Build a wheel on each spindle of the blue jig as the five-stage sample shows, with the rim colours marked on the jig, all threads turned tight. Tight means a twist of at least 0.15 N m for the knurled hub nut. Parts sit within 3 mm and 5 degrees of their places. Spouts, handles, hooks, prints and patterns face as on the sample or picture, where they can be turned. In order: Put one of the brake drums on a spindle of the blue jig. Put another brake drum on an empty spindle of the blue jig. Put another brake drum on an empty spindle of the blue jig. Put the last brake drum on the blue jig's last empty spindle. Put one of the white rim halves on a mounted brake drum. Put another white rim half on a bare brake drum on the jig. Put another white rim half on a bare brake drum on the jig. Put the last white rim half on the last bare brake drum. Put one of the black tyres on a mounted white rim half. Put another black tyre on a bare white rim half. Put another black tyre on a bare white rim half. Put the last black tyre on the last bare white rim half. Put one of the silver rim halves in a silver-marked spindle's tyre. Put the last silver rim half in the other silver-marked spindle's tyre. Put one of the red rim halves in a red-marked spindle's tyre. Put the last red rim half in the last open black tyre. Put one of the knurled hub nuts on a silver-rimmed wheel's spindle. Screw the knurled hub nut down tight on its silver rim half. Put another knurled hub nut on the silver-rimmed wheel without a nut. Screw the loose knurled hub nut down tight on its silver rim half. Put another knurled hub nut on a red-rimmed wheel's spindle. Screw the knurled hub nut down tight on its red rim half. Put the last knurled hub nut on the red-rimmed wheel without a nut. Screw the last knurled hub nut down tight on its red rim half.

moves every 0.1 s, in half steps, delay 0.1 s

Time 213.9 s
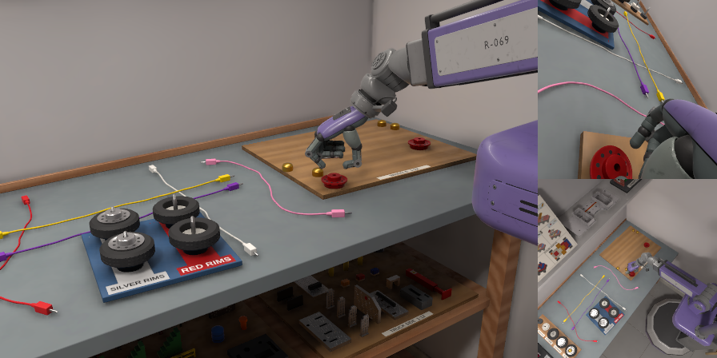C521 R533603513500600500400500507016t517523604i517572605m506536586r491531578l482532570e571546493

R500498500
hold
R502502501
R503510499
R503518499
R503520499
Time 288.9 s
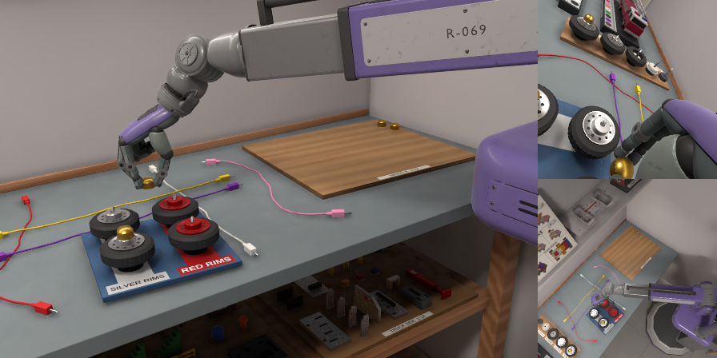C521 R445588467501600501400501494016t515531622i523561622m506563622r492528564l483531556e497534462

R442502457499474502500t501516494i499493498
R461506471499482502500t501515495
R482506487t501512496i499495499m500494498
Rt500509497i499496499
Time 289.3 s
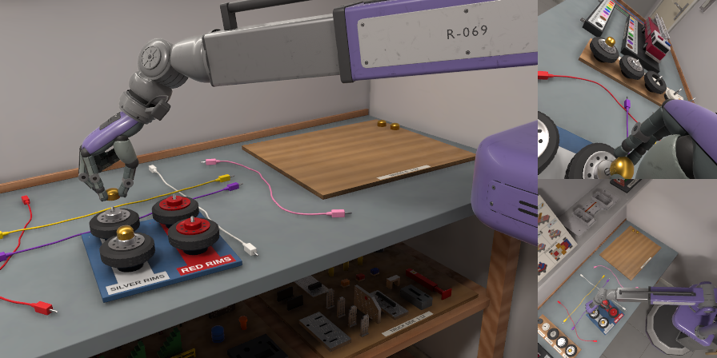C521 R434589459500600501403501477016t515531622i523561622m506564622r492528564l483531556e483535459

R503498499499500502500t500510497
R503496499t500509497
Rt501508498i500497499m500495498
R504502498t501507498
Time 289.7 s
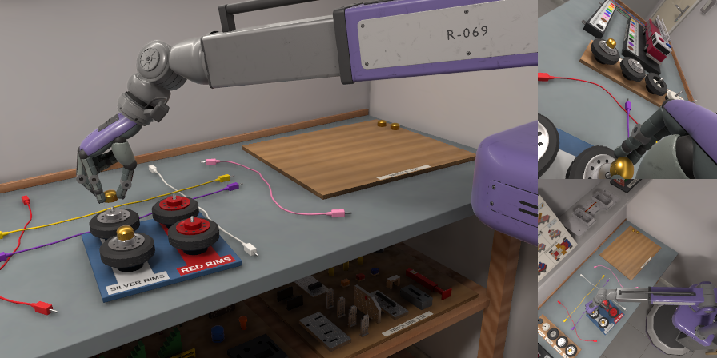C521 R433590459500600500403500477017t514530622i523561622m506564623r492528564l483531556e483536459

R507508497i500498499
R507512497t501507498m500496498r500501499l501500502
R504514498t500506499i499499500m500496499
R503514499r499501500l501500503
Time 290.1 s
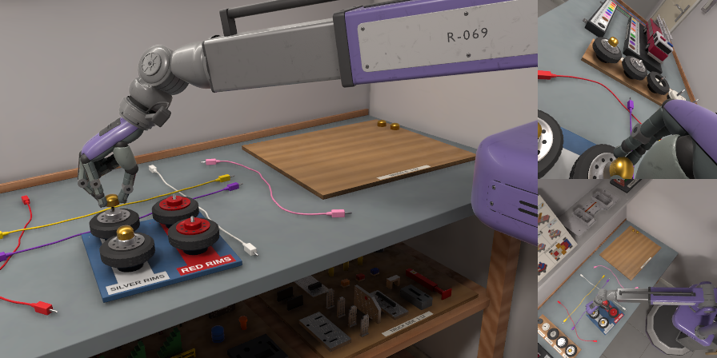C521 R434591459500600500403500477017t515530622i524561622m506564622r492529564l483531557e483537458

R502512501r499500500
Rt501506498r499500500l500500503
R503500499m500497499r499500500
Rl501500503
Rt501504499i500499500r500500501l501500503
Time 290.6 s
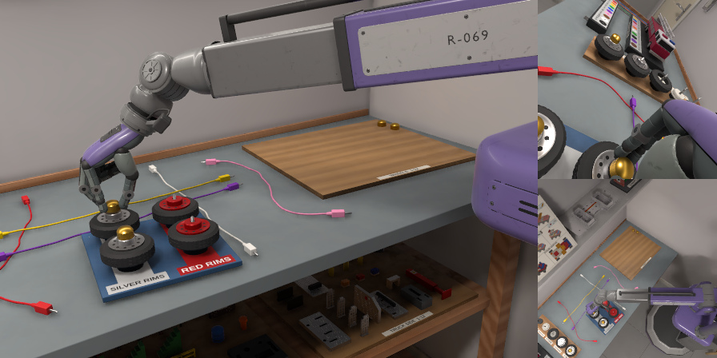C521 R434594458500600500403500477017t514530622i523561623m507564623r492529567l483531559e483539459

R503498499500502500500t501507498i500497499m499495498
R503498499500520500500t501509497m499494497r500500497l501500500
R502498501500544500500t502511497i499496499m500493497l501500498
R502498501500570500500t502516495i499494499m500491497
R501498498500592500500t502518494i499492498m500490496r500500496
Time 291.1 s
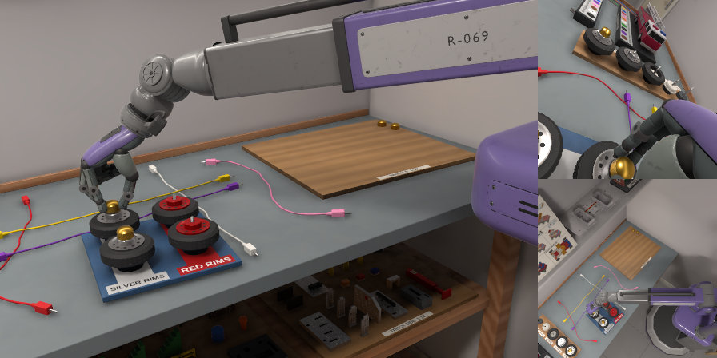C521 R434594459500600500400500492017t515530622i524561622m506564622r492529567l483531559e484539455

R501498498500602500500i499491498m499489496l500500499
R498498499500602500500t501515495i498492498m499491496
R500498500503604499500t502513496i498493498m500491497
R499498502503606499500t502510497i499496499m500493498
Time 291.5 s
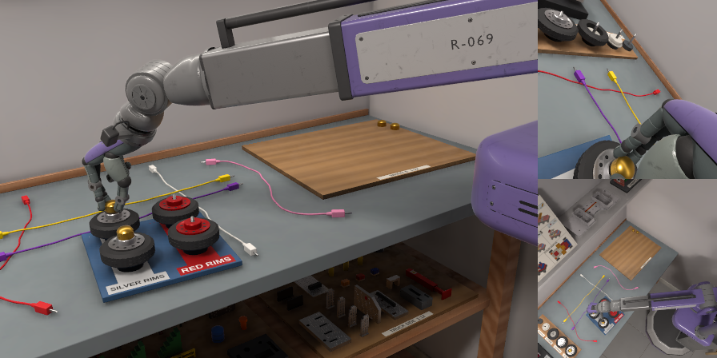C521 R433594459500600499418501557015t514532622i524560622m506564622r492529564l483531557e482539440

R501498503503606499500t502507498i500497499m500494498l501500500
R502498501501604498500t501506498i500498499m500495498
R502498501501604498500t501505499i499499500m500496499l501500501
R501498503501604498500r500501500l501500503
